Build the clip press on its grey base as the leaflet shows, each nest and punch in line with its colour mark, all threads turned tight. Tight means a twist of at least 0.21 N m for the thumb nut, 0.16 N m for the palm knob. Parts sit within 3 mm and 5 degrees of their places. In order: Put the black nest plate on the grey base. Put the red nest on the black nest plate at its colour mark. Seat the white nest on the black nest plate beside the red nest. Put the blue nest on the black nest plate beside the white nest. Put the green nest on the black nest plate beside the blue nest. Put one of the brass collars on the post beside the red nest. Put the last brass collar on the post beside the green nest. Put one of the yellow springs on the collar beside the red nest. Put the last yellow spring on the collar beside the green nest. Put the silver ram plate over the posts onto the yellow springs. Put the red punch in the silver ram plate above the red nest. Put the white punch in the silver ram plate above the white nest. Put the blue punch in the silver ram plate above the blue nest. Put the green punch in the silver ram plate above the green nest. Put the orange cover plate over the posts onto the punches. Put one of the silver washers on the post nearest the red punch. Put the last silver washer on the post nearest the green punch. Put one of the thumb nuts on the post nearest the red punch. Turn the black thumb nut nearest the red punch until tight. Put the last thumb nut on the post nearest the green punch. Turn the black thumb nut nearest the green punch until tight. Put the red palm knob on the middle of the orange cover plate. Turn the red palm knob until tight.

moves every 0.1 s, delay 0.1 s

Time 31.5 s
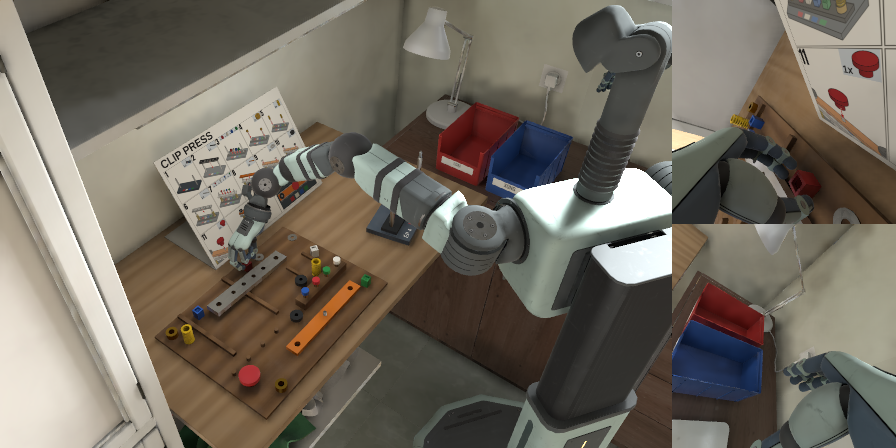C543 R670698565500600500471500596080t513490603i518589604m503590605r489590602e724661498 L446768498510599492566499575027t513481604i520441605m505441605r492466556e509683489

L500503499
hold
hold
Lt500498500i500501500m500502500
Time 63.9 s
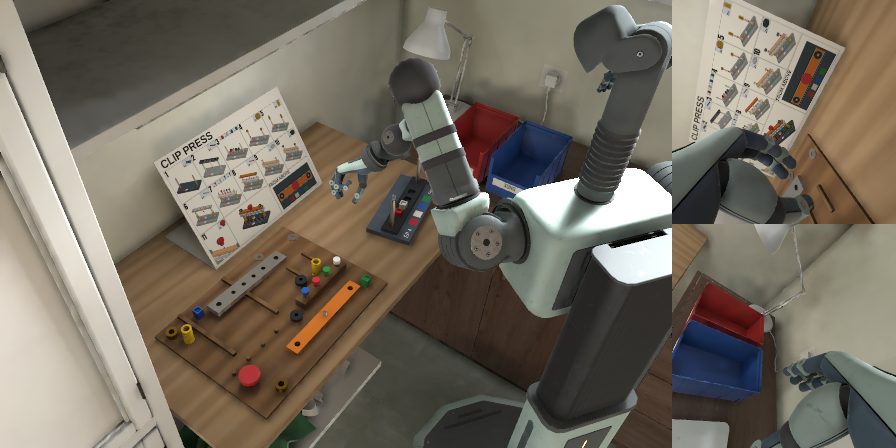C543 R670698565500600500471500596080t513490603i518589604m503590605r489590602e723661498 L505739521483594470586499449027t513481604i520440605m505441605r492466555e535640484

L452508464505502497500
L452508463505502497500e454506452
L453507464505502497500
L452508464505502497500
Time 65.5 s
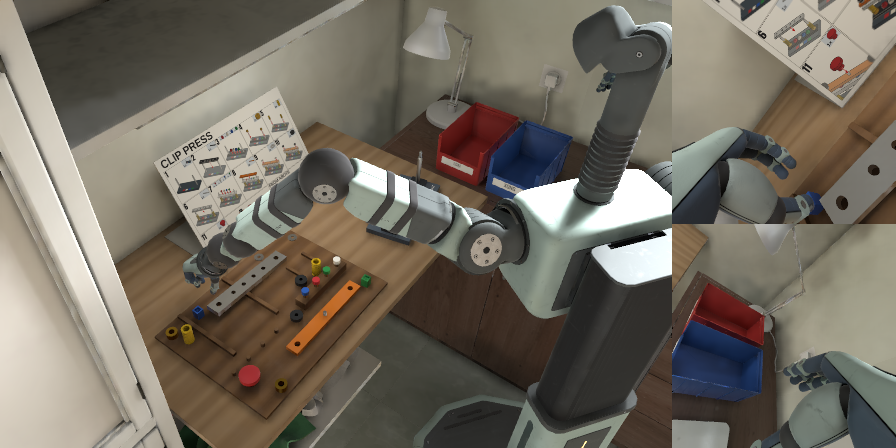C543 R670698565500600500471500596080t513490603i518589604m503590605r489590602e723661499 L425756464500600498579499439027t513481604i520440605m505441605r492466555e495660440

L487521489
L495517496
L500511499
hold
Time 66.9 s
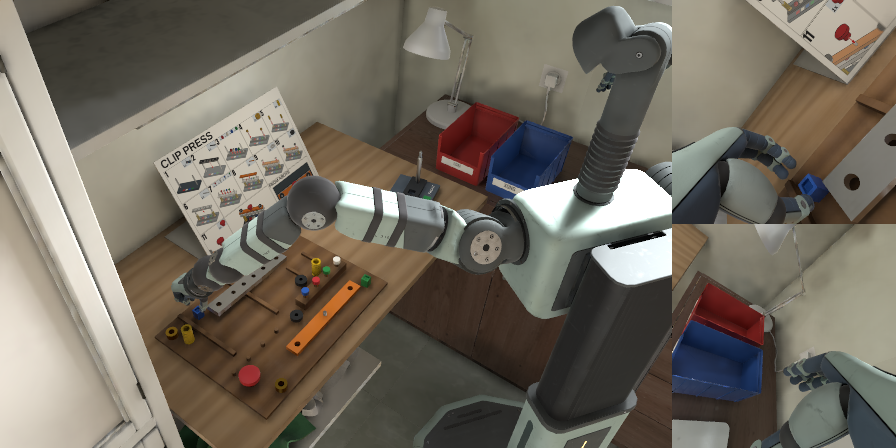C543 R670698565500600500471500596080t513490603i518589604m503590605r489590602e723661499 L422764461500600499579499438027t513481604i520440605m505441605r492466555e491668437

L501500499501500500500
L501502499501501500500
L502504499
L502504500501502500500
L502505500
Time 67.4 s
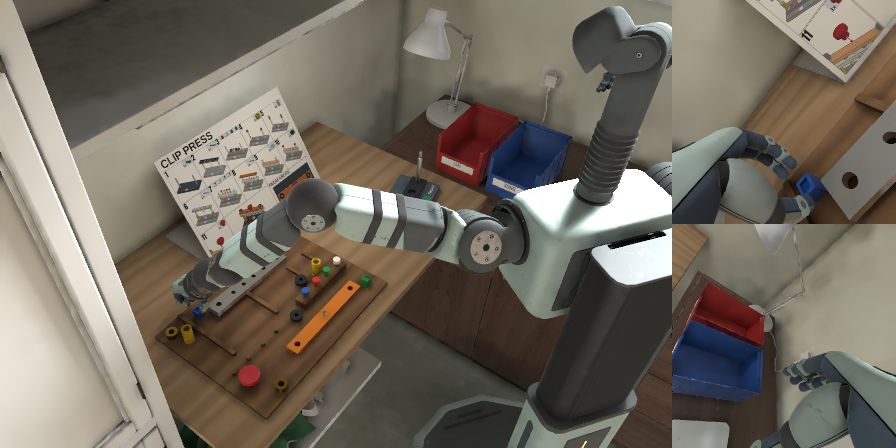C543 R670698565500600500471500596080t513490603i518589604m503590605r489590602e723661499 L423765461501600500578500438027t513481604i520440605m505441605r492466555e491670436

L502505500
L501505500
L501505500
L501505499
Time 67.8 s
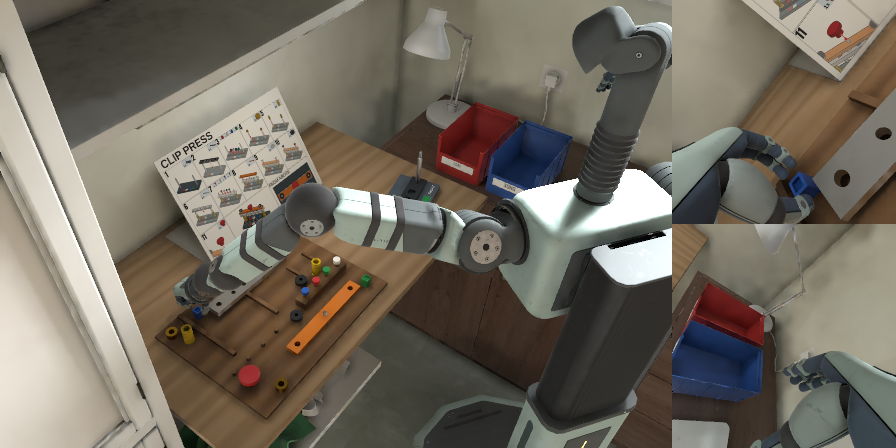C543 R670698565500600500471500596080t513490603i518589604m503590605r489590602e723661499 L423768461501600501577500437027t513481604i520440605m505441605r492466555e490672436

L501504499
hold
hold
hold
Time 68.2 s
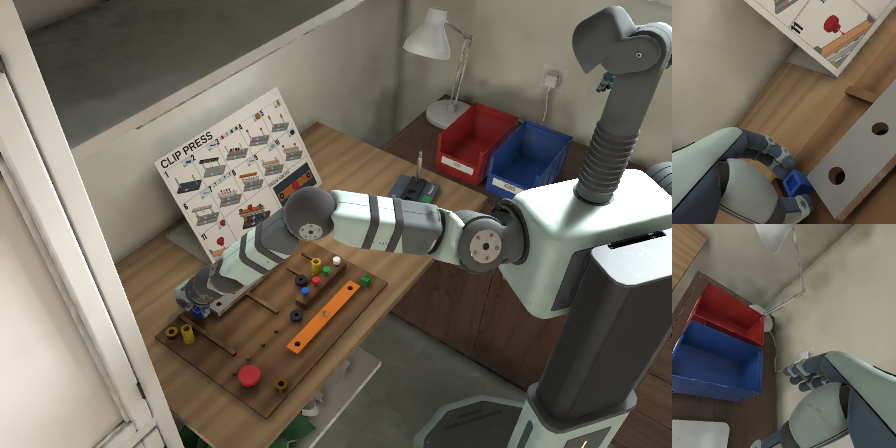C543 R670698565500600500471500596080t513490603i518589604m503590605r489590602e723661499 L423770461501600501577500437027t513481604i520440605m505441605r492466555e490673436

Lt499496500i500503500m500504500
hold
Lt500496500i500504500m500504500
Lt500496500i500503500m500504500
Li500503500m500504500
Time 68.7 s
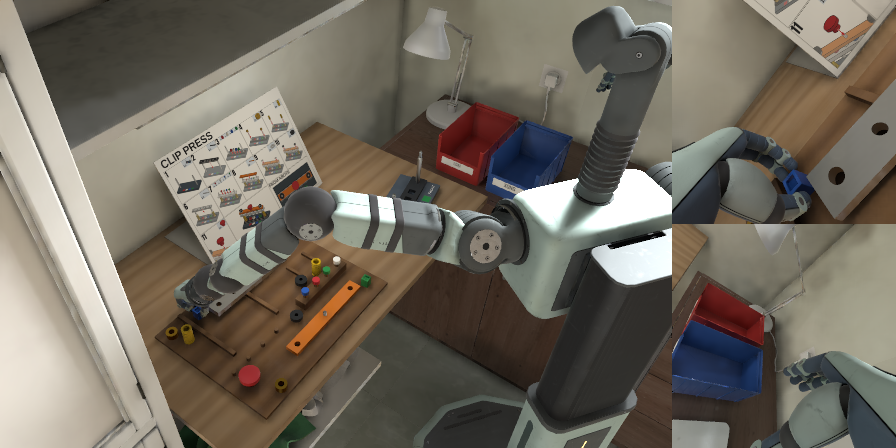C543 R670698565500600500471500596080t513490603i518589604m503590605r489590602e723661499 L423770461501600501577500437019t513477604i520444605m505445605r492466555e490673436

Lt500497500i500503500m500504500
Lt500501500i500504500m500499500
hold
Lt500495499i500501500m500502499
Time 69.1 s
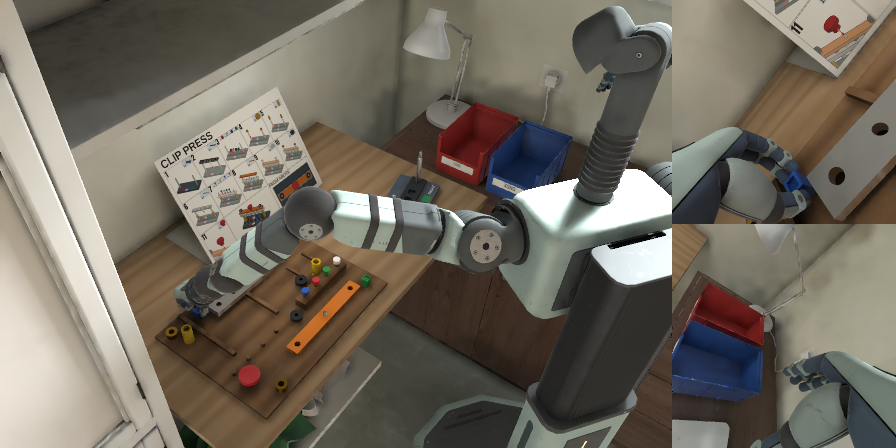C543 R670698565500600500471500596080t513490603i518589604m503590605r489590602e723661499 L423770461501600501577500437017t513477605i520447605m505446605r492466555e490673436

Lt501486496i499502499m500506498r500500498
Lt502480494i499506498m500509497
Lt502482494i499508497m500509497r500500497
hold
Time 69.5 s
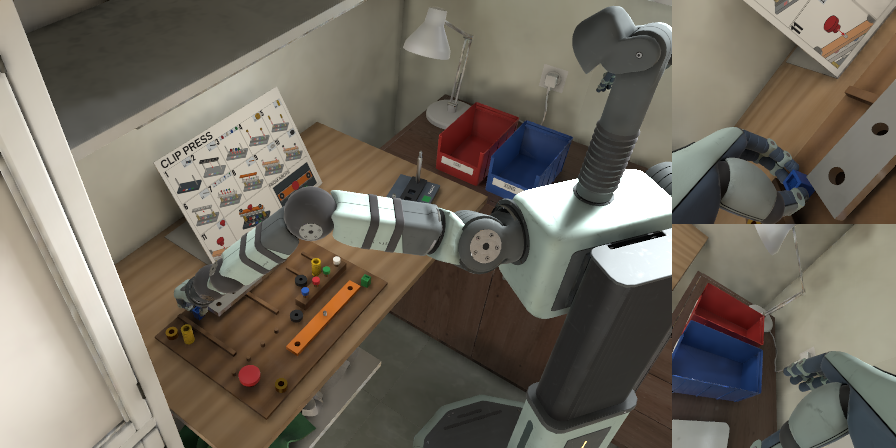C543 R670698565500600500471500596080t513490603i518589604m503590605r489590602e723661499 L423770461501600501577500437013t513473604i520447605m505447605r492466553e490673436

Lm499510496r500500498
Lr500500498
Lr500500498
hold
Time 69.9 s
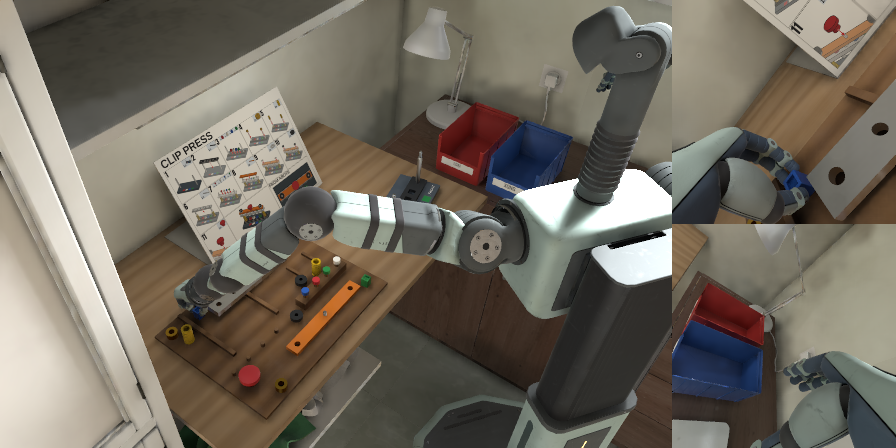C543 R670698565500600500471500596080t513490603i518589604m503590605r489590602e723661499 L423770461501600501577500437013t513473604i520447605m505448605r492466551e490673436

L501497499r500500498
L501494499
L501487499
L502480500r500499498
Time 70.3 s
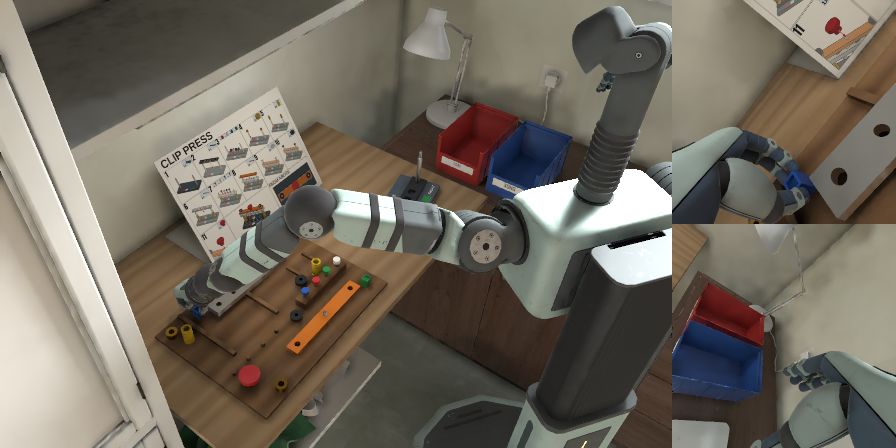C543 R670698565500600500471500596080t513490603i518589604m503590605r489590602e723661499 L423768461501600501577500437013t513473604i520447605m505448605r492466549e490672436

L505473503
L510470506
L517470511500499500500
L525474517r500499499e516468522
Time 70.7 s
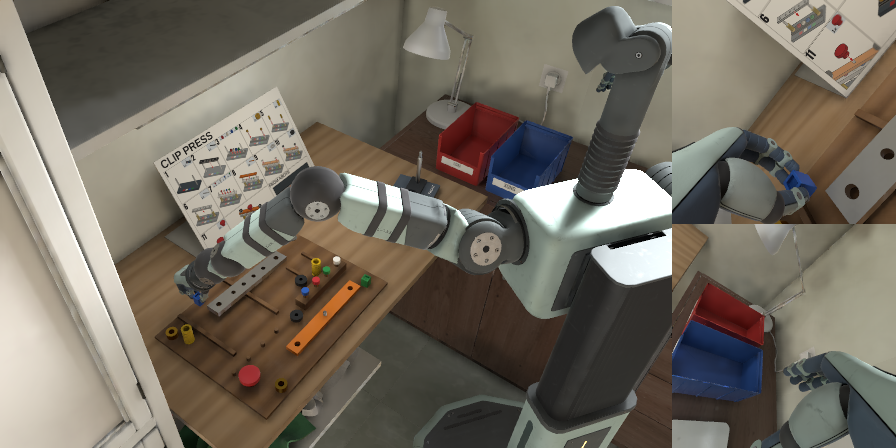C543 R670698565500600500471500596080t513490603i518589604m503590605r489590602e723661499 L425757463500600501578500437013t513473604i520447605m505448605r492465547e493664438

L534481525500498500500e519468528
L541487530499498499500
L545490532499498499500
L545491533500498500500
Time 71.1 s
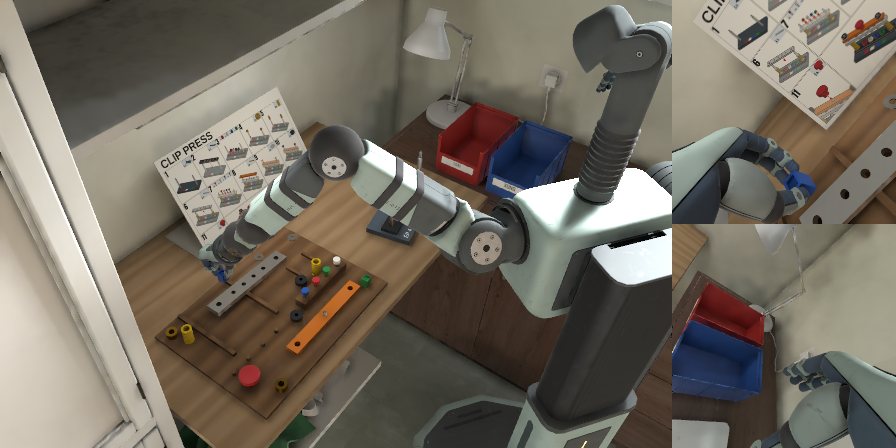C543 R670698565500600500471500596080t513490603i518589604m503590605r489590602e723661499 L442750476501600500580499439013t513473604i520447605m505448605r492464546e503648450

L546491533500498500500
L545492533500498500500
L545492533500498500500
L546492533500497499500
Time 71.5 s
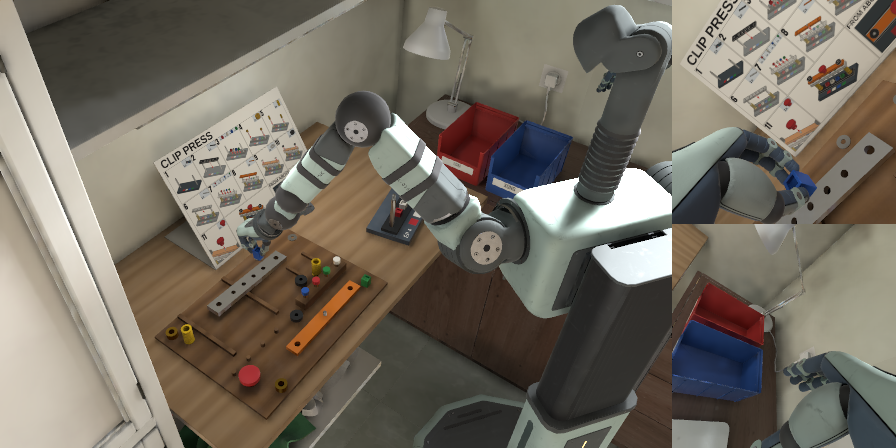C543 R670698565500600500471500596080t513490603i518589604m503590605r489590602e723661499 L459747488500600500581500442013t513473604i520447605m505448605r492464546e512641458

L545491533
L544491533500498500500
L545491533500498500500
L546492533500498500500
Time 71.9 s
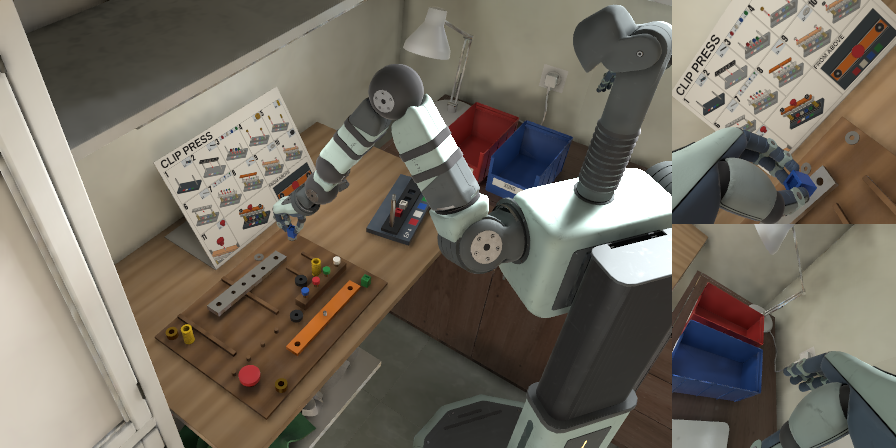C543 R670698565500600500471500596080t513490603i518589604m503590605r489590602e723661499 L480743504501600500584499445013t513473604i520447605m505448605r492464546e530634471

L545492533500498499500
L545492533500497499500
L544492533
L545492533500498500500e542501512
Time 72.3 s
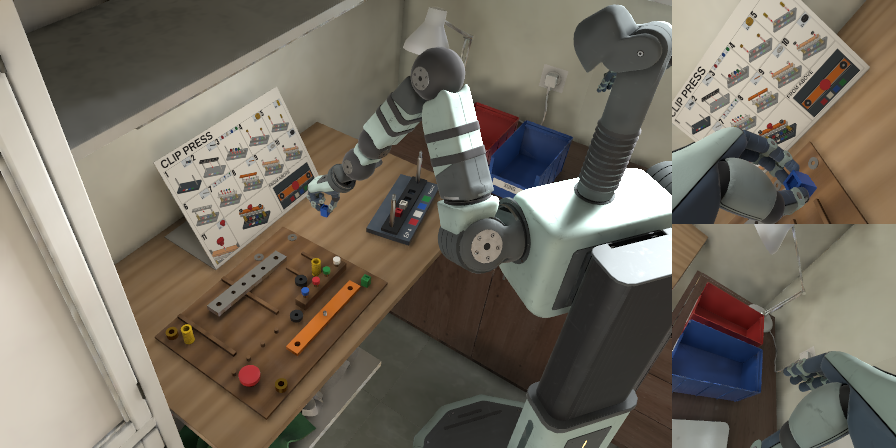C543 R670698565500600500471500596080t513490603i518589604m503590605r489590602e723661499 L497740517501600500585499448013t513473604i520447605m505448605r492464546e544632478

L544491532500498500500t500484495e537502508
L544491532500497500500e531502506
L544492532e518502504
L544492533501498499500e506502503
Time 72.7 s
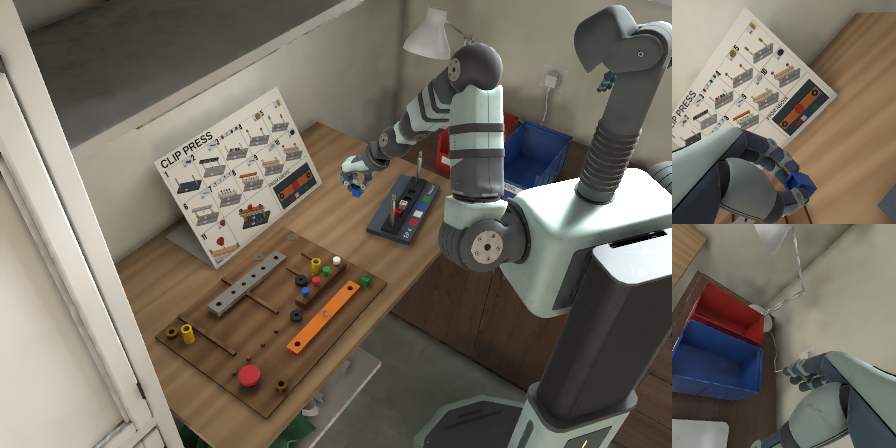C543 R670698565500600500471500596080t513490603i518589604m503590605r489590602e723661498 L516736531500600499587499451013t512473604i520448605m505448605r492464546e561633482

L543492533501498499500e505505506
L543492533500497500500e504508510
L542493531500498500500e504511514
L542495530500498500500e504514516
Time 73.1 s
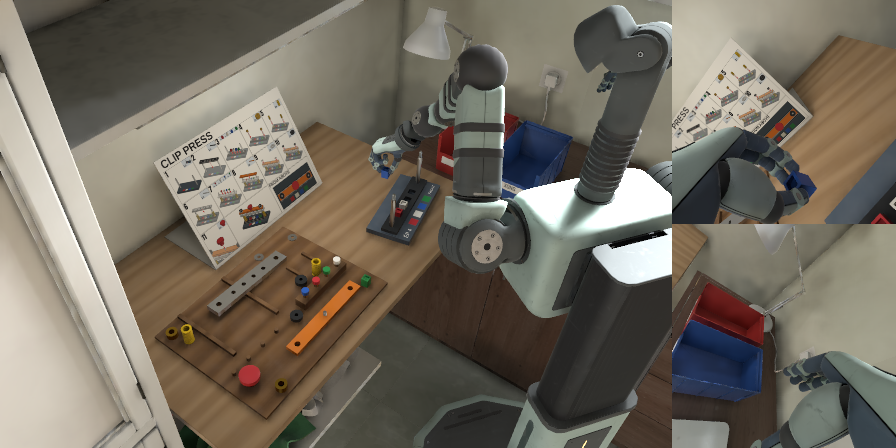C543 R670698565500600500471500596080t513490603i518589604m503590605r489590602e723661499 L536733547501600500589499454013t512473604i520448605m505448605r492464546e564635485

L535502525500498500500t502483494e506517518
L526509519e503519520
L516517512e501519519
L509525506e498521519
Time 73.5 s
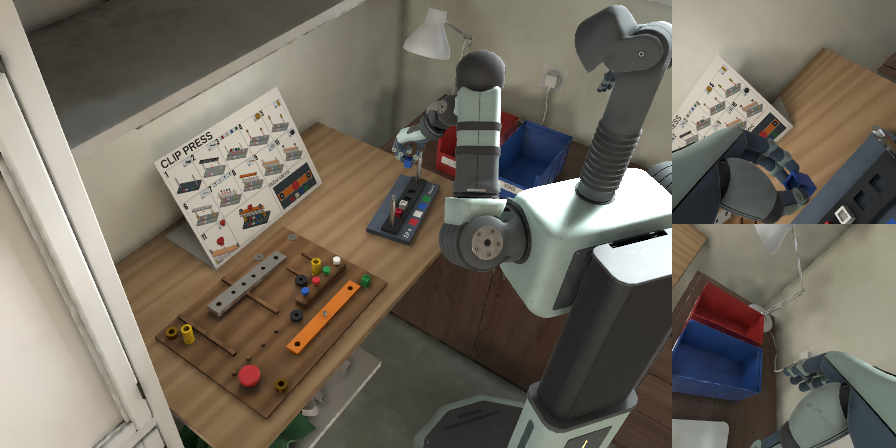C543 R670698565500600500471500596080t513490603i518589604m503590605r489590602e723661499 L548735555501600499590499456013t512473604i520448605m505448605r492464546e565641491

L504531502e493523519
L500532500e493523518
L499533498
L499533498
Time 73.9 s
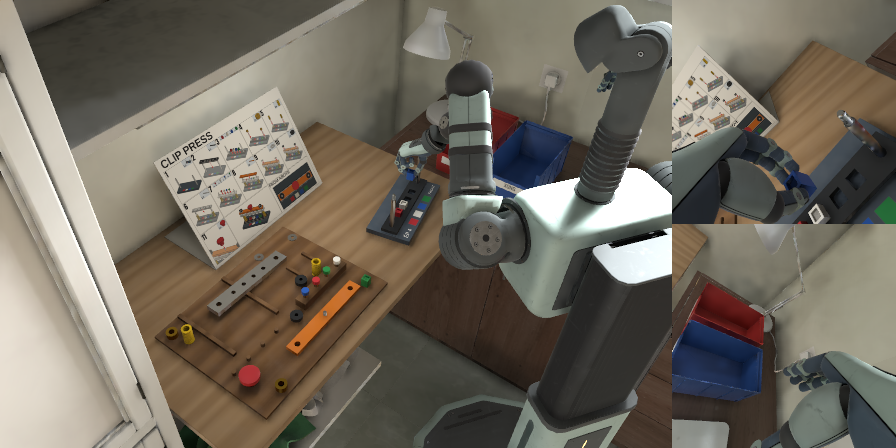C543 R670698565500600500471500596080t513490603i518589604m503590605r489590602e723661498 L549750556501600499590499456013t512473604i520448605m505448605r492464546e563652500

L500529499
L500524499501499499500e497520511
L499517498e494516509
L499511498e493512506
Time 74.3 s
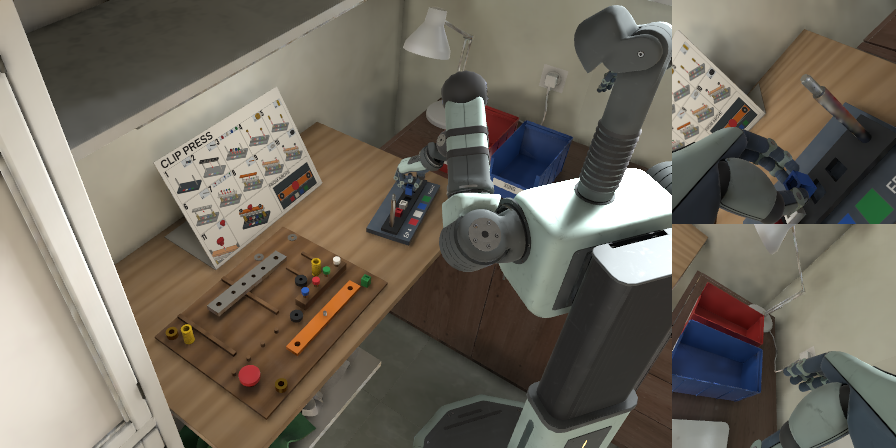C543 R670698565500600500471500596080t513490603i518589604m503590605r489590602e723661498 L549761556501600500590499457013t512473604i520448605m505448605r492464546e562659504

L499505499e496507504
Le499504502
hold
L500499498
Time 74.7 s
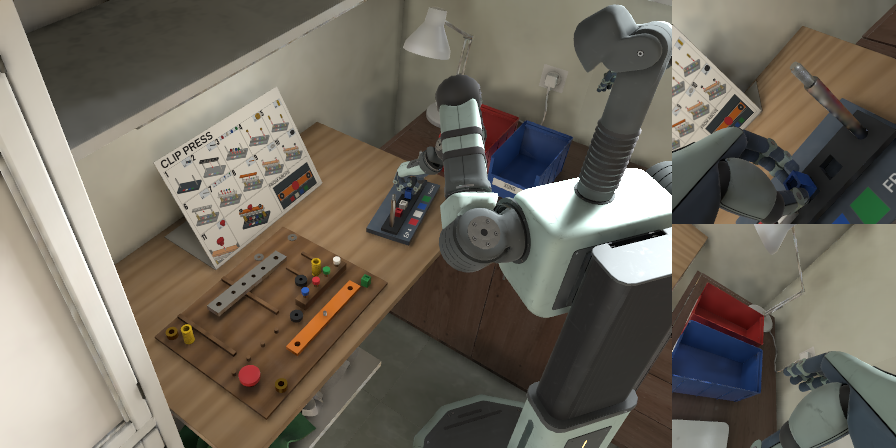C543 R670698565500600500471500596080t513490603i518589604m503590605r489590602e723661498 L549762556501600500590499457013t512473604i520448605m505448605r492464546e561661505

hold
L498501498499502501500
L497503498497504502500
L498505499496504502500
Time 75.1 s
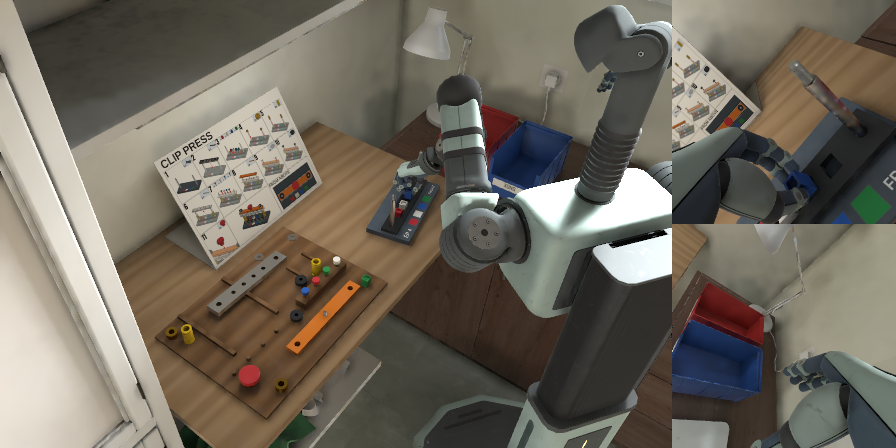C543 R670698565500600500471500596080t513490603i518589604m503590605r489590602e723661498 L549763556500600498589499454013t512473604i520448605m505448605r492464546e561661505

L499505499
L499505499
L499504499
L499504498
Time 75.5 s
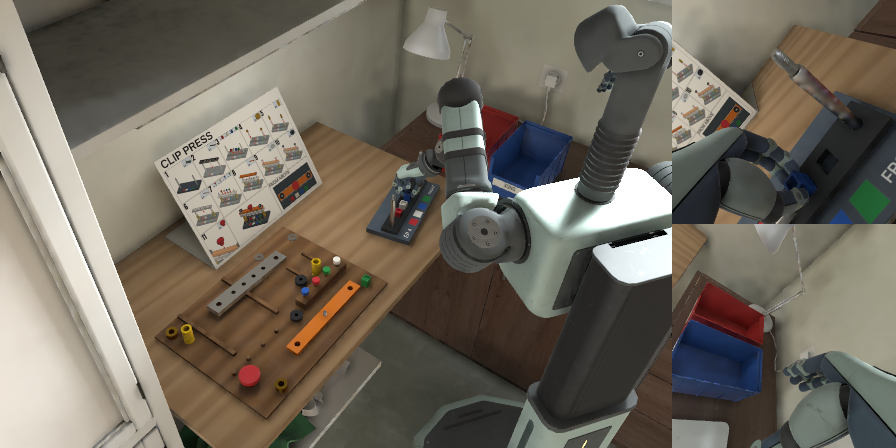C543 R670698565500600500471500596080t513490603i518589604m503590605r489590602e723661498 L549765556499600496588499453013t512473604i520448605m505448605r492464546e562663506

L499504498
L499504498m500510495
hold
hold
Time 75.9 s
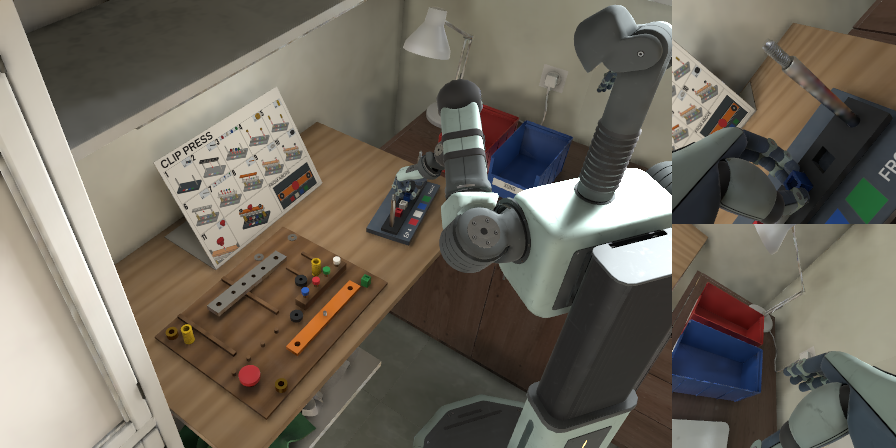C543 R670698565500600500471500596080t513490603i518589604m503590605r489590602e723661498 L549766556499600496588499453013t513473604i520448605m505448605r492464546e562664507

hold
hold
hold
L499499498
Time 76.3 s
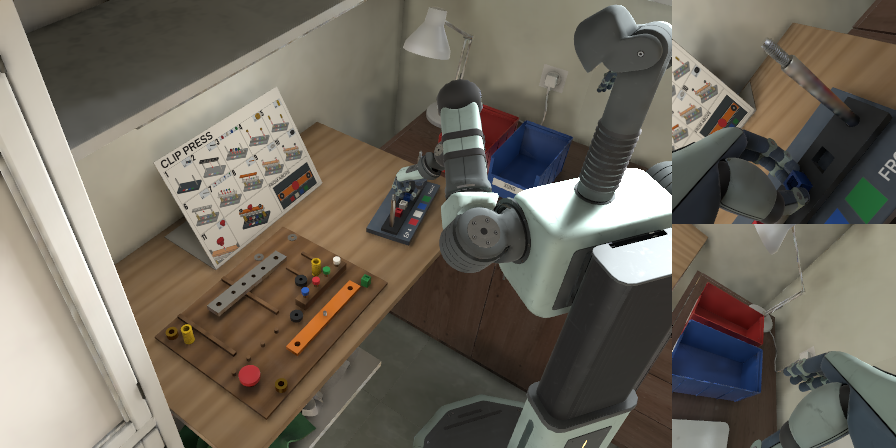C543 R670698565500600500471500596080t513490603i518589604m503590605r489590602e723661498 L549766556499600496588499453013t513474604i520448605m505449605r492464546e562664507

L498499498
hold
hold
L499500498t501485494i499506498m500508496
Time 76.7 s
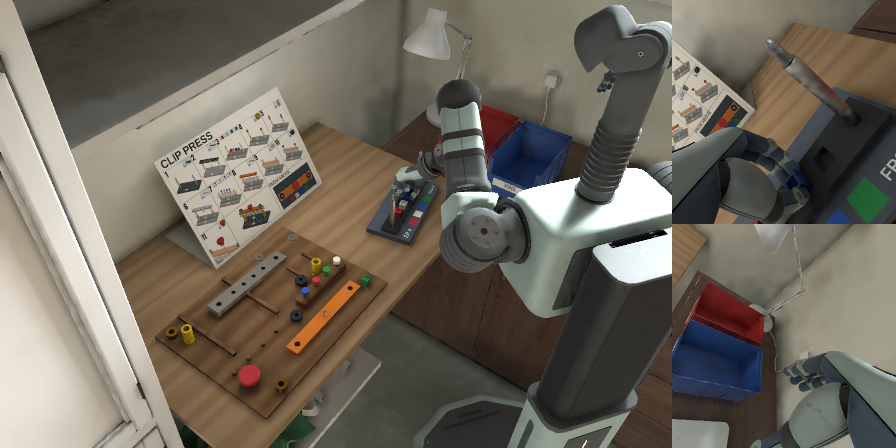C543 R670698565500600500471500596080t513490603i518589604m503590605r489590602e723661498 L548766556499600496588499453013t513474604i520448605m505449605r492464546e562664507

Lt500493498i499503499m500504498
Lt500500501i500499500m499500500
Lt500501500m500499500
Li500499500m500499500
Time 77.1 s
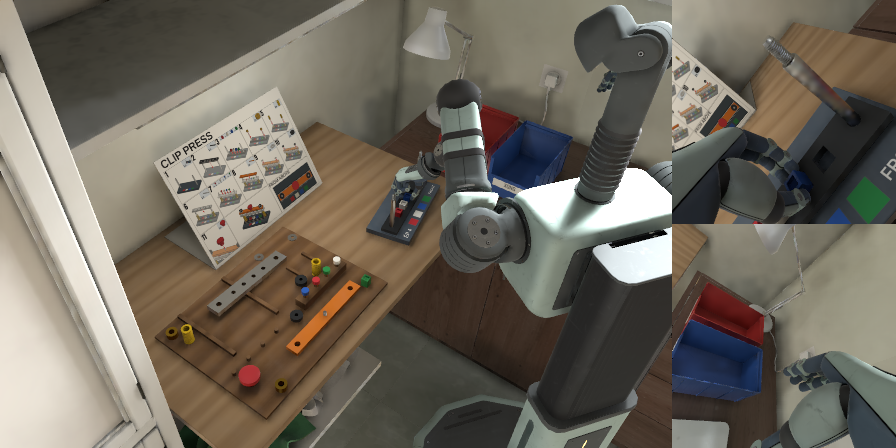C543 R670698565500600500471500596080t513490603i518589604m503590605r489590602e723661498 L548766556499600496588499453015t513475605i520447605m505448605r492464546e562664507

Lt500500499i500499500m500499500
Lt500501500i500498500m500498500
Lt500506500i500495500m500495500r500501501
Lr500501504
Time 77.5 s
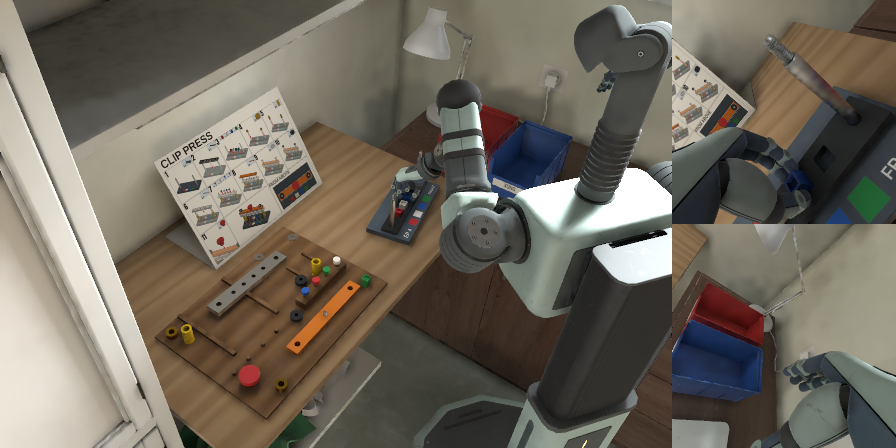C543 R670698565500600500471500596080t513490603i518589604m503590605r489590602e723661498 L548767556499600496588499453018t513476605i520445605m505446605r492464546e562664507

Lt500504500m500496500
Lt500501500r500501505
Li500500501r500501505
Lr500501505
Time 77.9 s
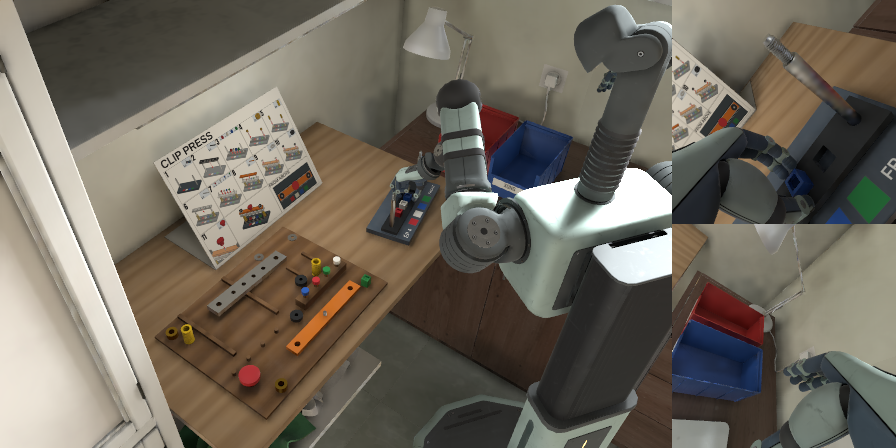C543 R670698565500600500471500596080t513490603i518589604m503590605r489590602e723661498 L548767556499600496588499453027t513481605i520441605m505441605r492466551e562664507

hold
hold
L499491499
L499481499
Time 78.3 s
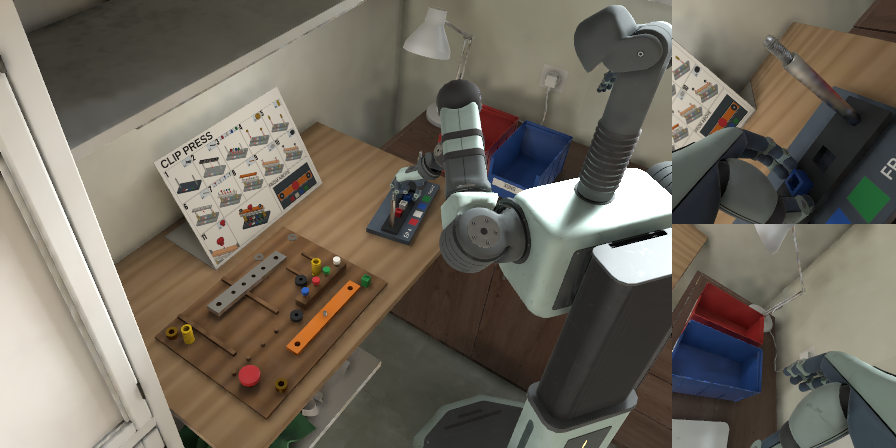C543 R670698565500600500471500596080t513490603i518589604m503590605r489590602e723661498 L548766556499600496588499453027t513481605i520441606m505441605r492467555e562664507

L499467499
L499455498
L499446498
L498445497500501500500
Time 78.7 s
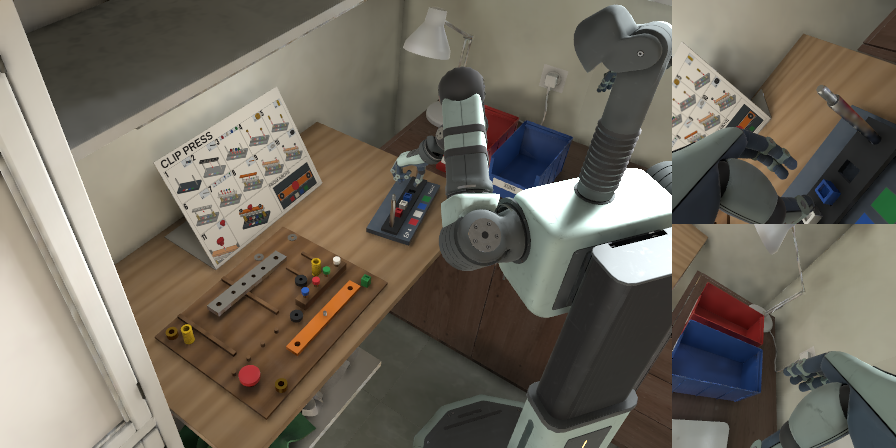C543 R670698565500600500471500596080t513490603i518589604m503590605r489590602e723661498 L548751556499600496588499453027t513481605i520441606m505441605r492467556e561655502

L493453492500505500500
L485469485500510500500
L474487476500517500500
L464502468501523500500
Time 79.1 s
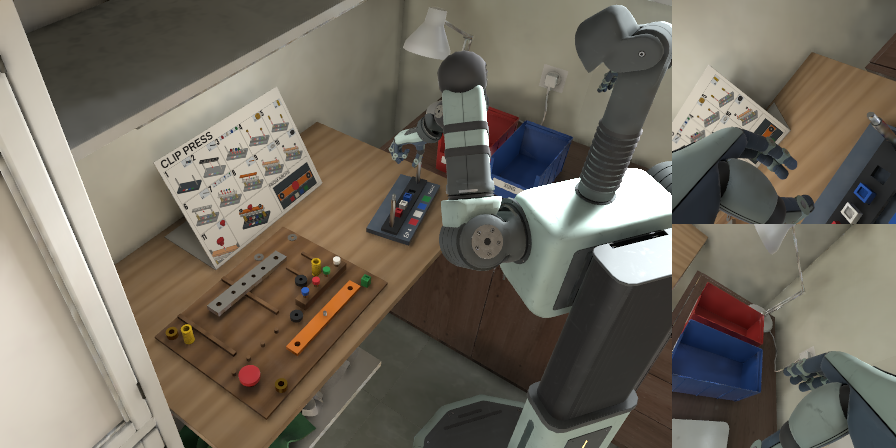C543 R670698565500600500471500596080t513490603i518589604m503590605r489590602e723661499 L542734550498600497580499440027t513481605i520441606m505441605r492467556e554639488

L460512462501526499500
L459515460501527499500e436497465
L461515459501527499500e431505458
L464515458500527500500e430513448
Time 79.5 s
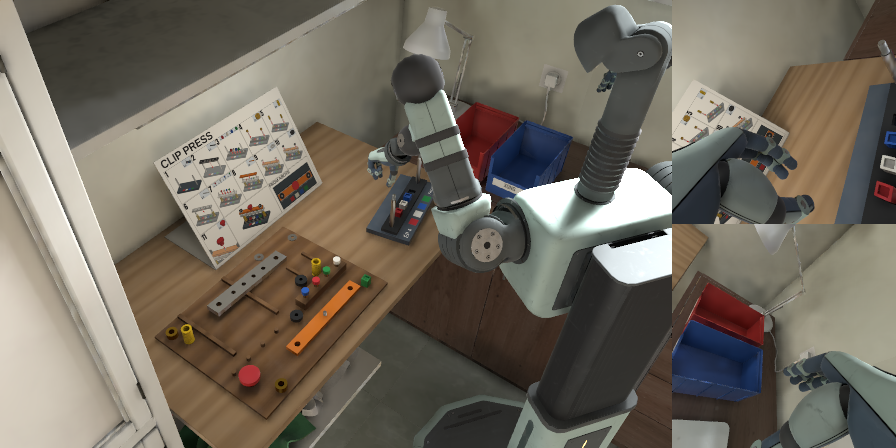C543 R670698565500600500471500596080t513490603i518589604m503590605r489590602e723661499 L526740535499600499552500415027t513481605i520441606m505441605r492467556e528636473

L472515455500528500500e436520440
L481516450500528500500
L490515446500528500500
L498516445500528499500e472525434
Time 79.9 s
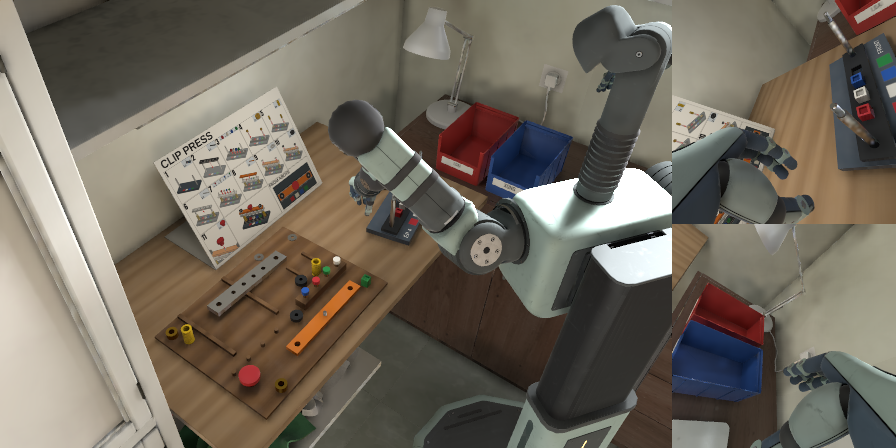C543 R670698565500600500471500596080t513490603i518589604m503590605r489590602e723661499 L518746518499600500520500402027t513481605i520441606m505441605r492467556e509643454

L503515450499526499500e498501466
L503513455499523500500e512484494
L501513458499521500500e511486504
L501516456500522499500e505494507
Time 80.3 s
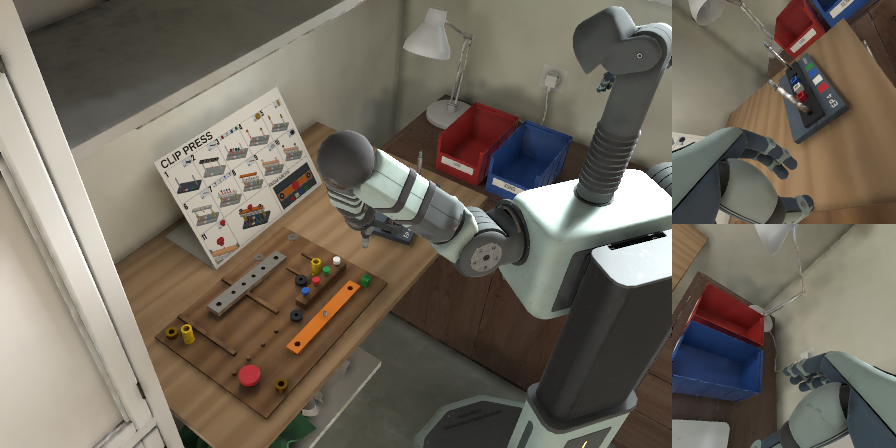C543 R670698565500600500471500596080t513490603i518589604m503590605r489590602e723661499 L518752496501600500480500402027t513481605i520441606m505441605r492467556e505644437

L500519458500521499500e499502514
L499522469500515500500e492510522
L499523483500508500500e488516524
L501520493e489516518
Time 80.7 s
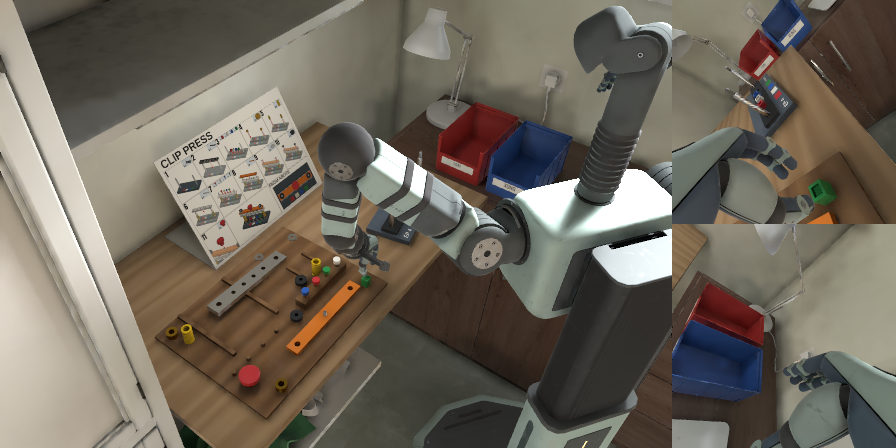C543 R670698565500600500471500596080t513490603i518589604m503590605r489590602e723661499 L518760484501600500460501408027t513481605i520441606m505441605r492467556e504645442

L501513498e493512511
Le497505505
hold
hold
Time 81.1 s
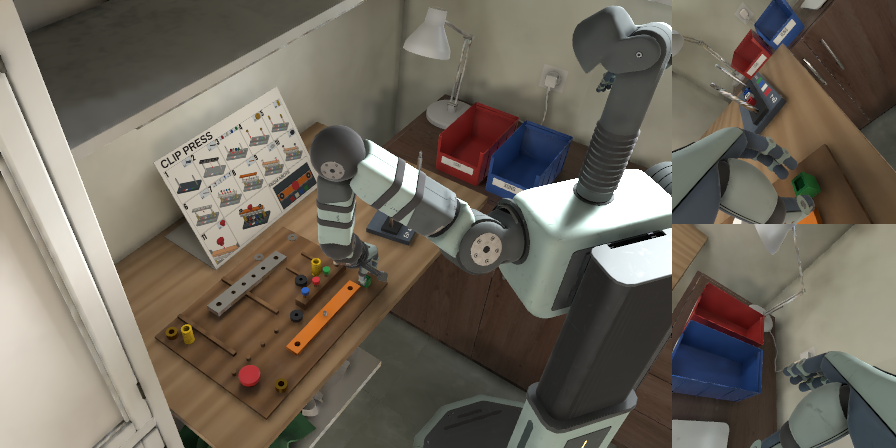C543 R670698565500600500471500596080t513490603i518589604m503590605r489590602e723661499 L518765483501600500459501409027t513481605i520441606m505441605r492467556e501650447

hold
L500500499
hold
L501500500
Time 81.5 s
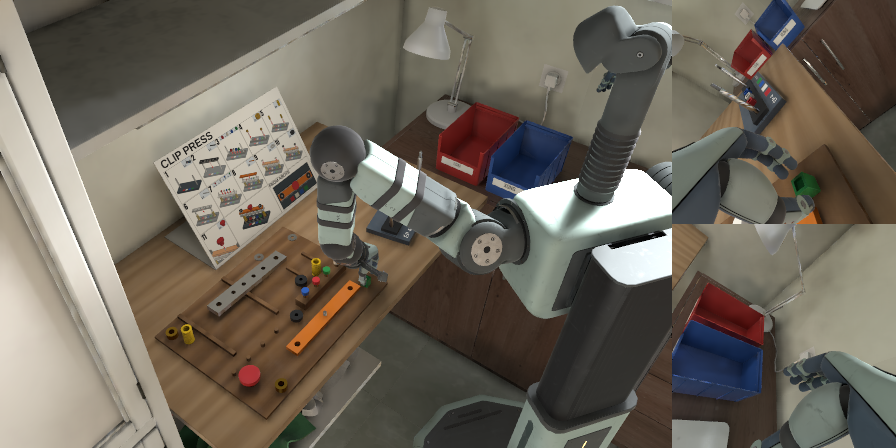C543 R670698565500600500471500596080t513490603i518589604m503590605r489590602e723661499 L518765483501600500459501409027t513481605i520441606m505441605r492467556e501650447

L501500500
hold
hold
L500500499500502500500
L500501501500506500500
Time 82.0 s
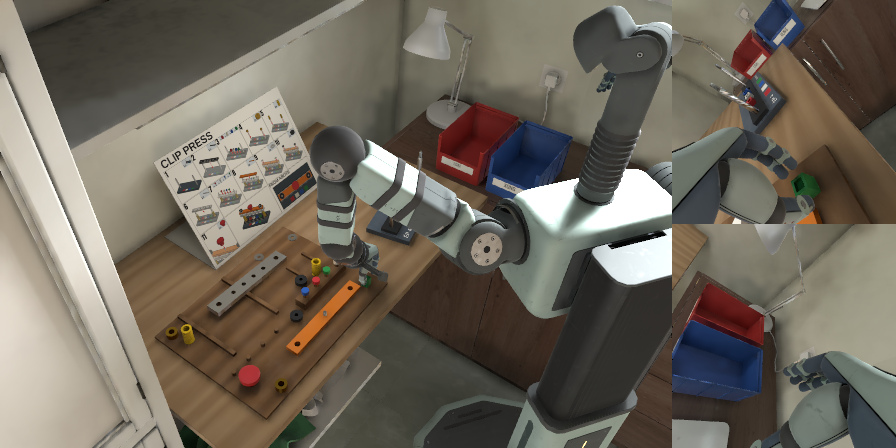C543 R670698565500600500471500596080t513490603i518589604m503590605r489590602e723661499 L519765483501600500459501409027t513481605i520441606m505441605r492467556e501651447

L500502502500508500500
L500503503500509500500
L500504502500508500500
L500505501
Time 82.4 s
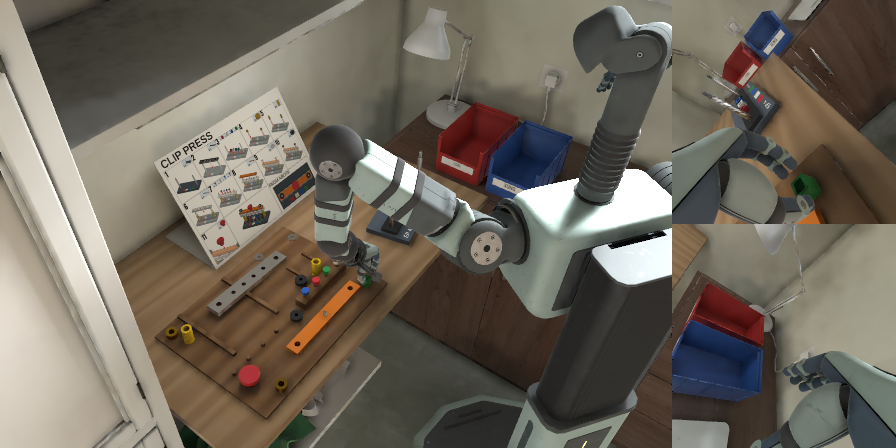C543 R670698565500600500471500596080t513490603i518589604m503590605r489590602e723661499 L518766484501600500448501414027t513481605i520441606m505441605r492467556e501651449

L500506499
L500506499
L500505499
L500504499
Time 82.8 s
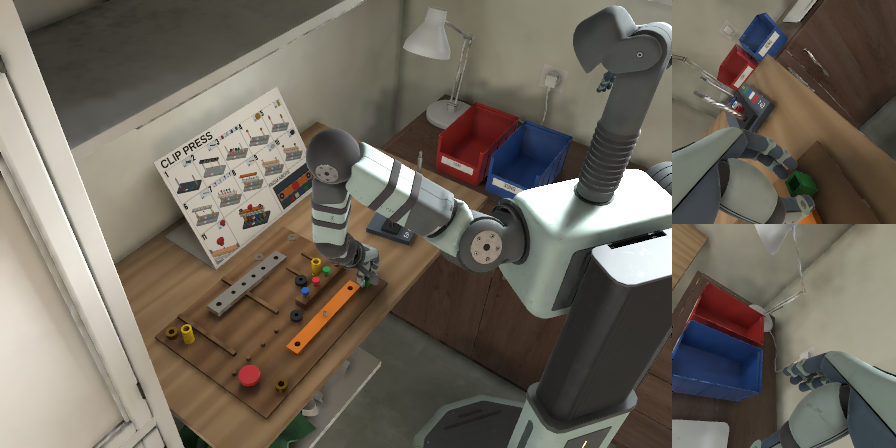C543 R670698565500600500471500596080t513490603i518589604m503590605r489590602e723661499 L518769484501600500447501415027t513481605i520441606m505441605r492467556e499654450

hold
hold
Lt500499500i500502500
Lt500495500i500506500m500504501
Li500506500
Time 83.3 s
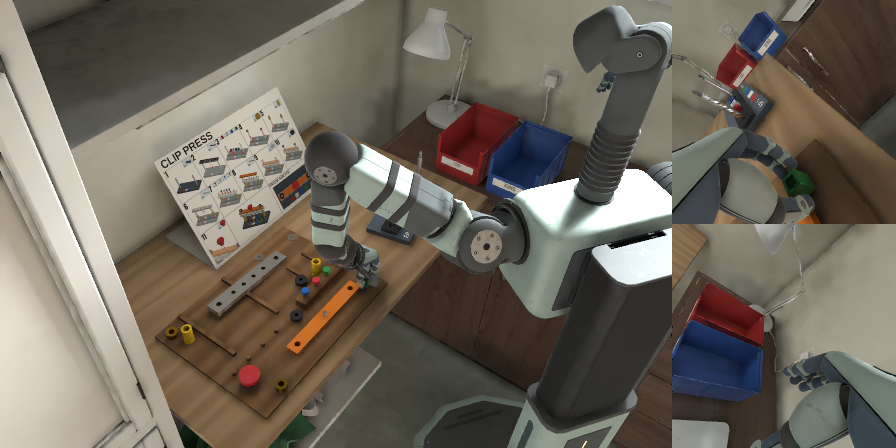C543 R670698565500600500471500596080t513490603i518589604m503590605r489590602e723661499 L518769484501600500447501415026t513480605i520442606m505441605r492467556e499655450

Lt500495500i500507500m500505500
Lt500495500i500507500m500506500
Li500507500m500506500
Lt500501500i500501499m500506500
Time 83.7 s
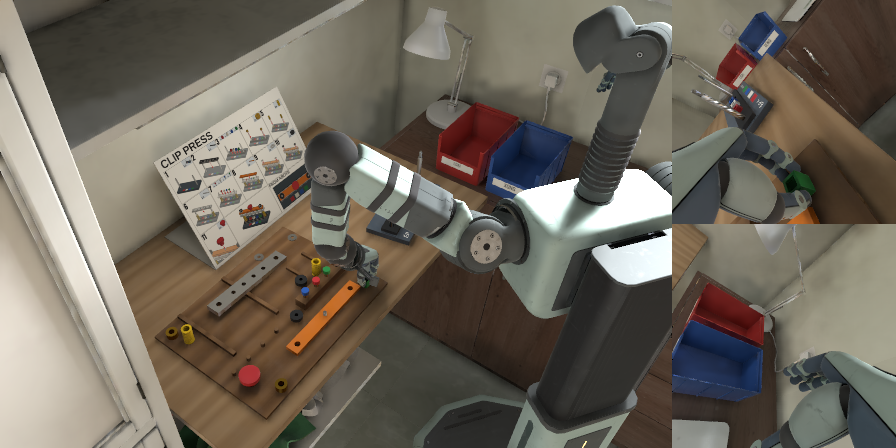C543 R670698565500600500471500596080t513490603i518589604m503590605r489590602e723661499 L518769484501600500447501415016t513476605i520448606m505446606r492467556e499655450

Lt500493498i499505498m500502498
Lt501484495i498507497m500504497r500500498
Lt502477492i498510496m500506496
Lt502479493r500500497
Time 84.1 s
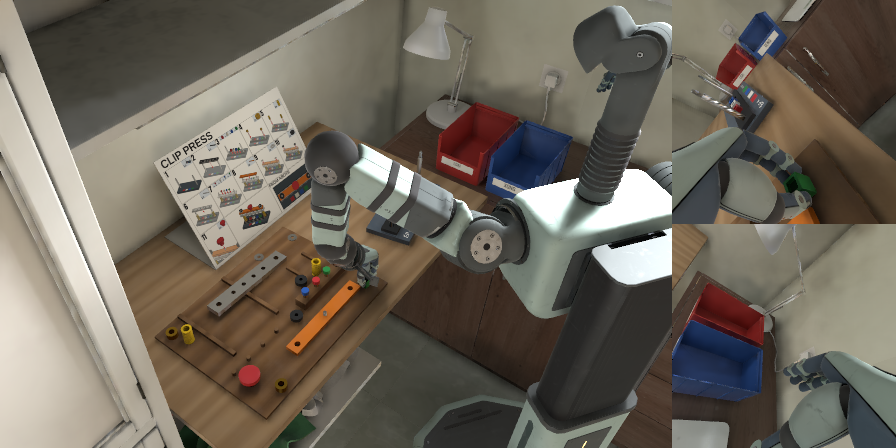C543 R670698565500600500471500596080t513490603i518589604m503590605r489590602e723661499 L518769484501600500447501415014t513476605i520450606m505448605r492466555e499655450

Li498511496m500508496
Lr500500498
Lr500500498
hold
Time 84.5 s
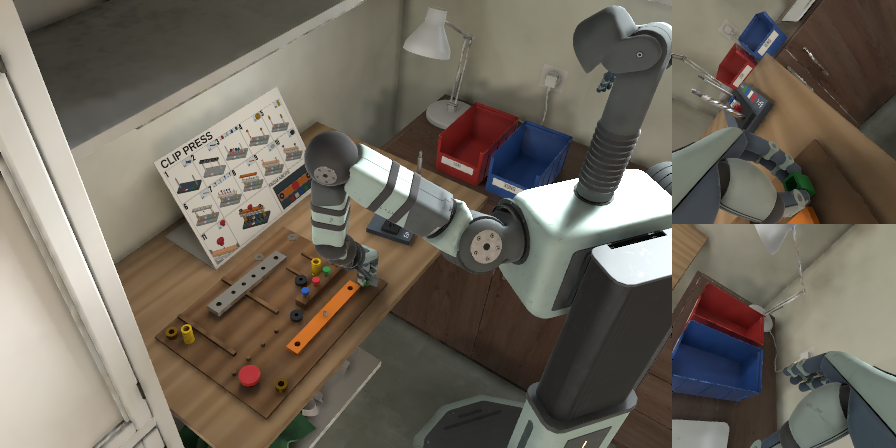C543 R670698565500600500471500596080t513490603i518589604m503590605r489590602e723661499 L518769484501600500447501415013t512475604i520450606m506449605r492466552e499655450

Lr500500498
Le497502490
Lt503480493r500500498e495504478
Le494506472
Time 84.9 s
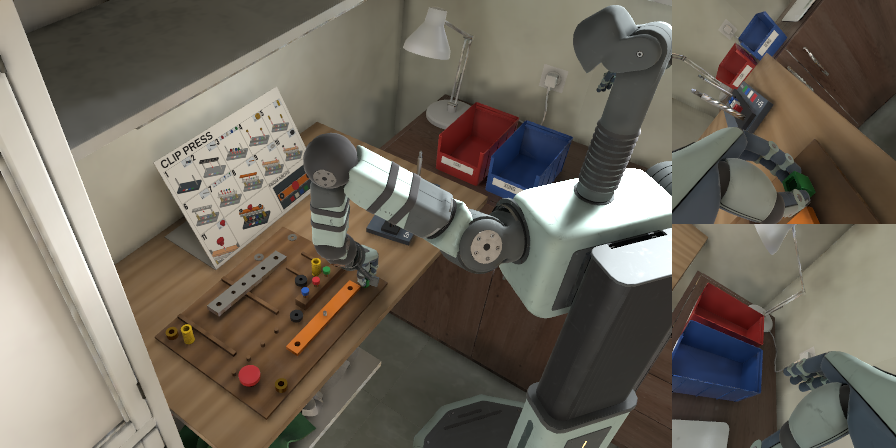C543 R670698565500600500471500596080t513490603i518589604m503590605r489590602e723661499 L518769485501600500447501415013t512475604i520450606m506449605r492466550e498655449

Le495507472
Lr500499499e495508473
Le496510473
L500498499
